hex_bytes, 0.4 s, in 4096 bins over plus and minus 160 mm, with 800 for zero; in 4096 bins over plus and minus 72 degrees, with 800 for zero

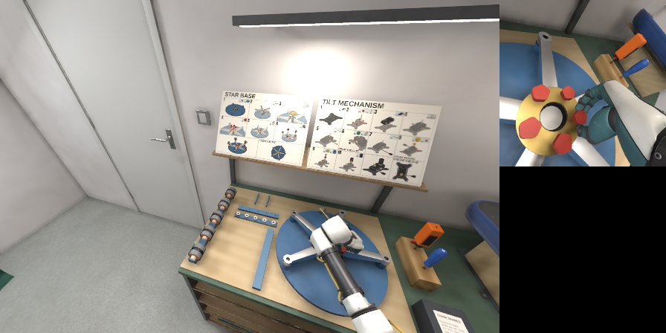R 385 703 400, 0 100 1, 96 0 29, 22, tips 7 28 124, 25 63 125, 7 67 125, -10 41 58, -22 40 52. Base. Head -13 35. Camera 817, 0 58 81, 100 0 0

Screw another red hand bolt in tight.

7FC7FF7FE800800800AE384F7CD8087FC8418037EE80E8027FE7FB83D8087F282C800800800800800
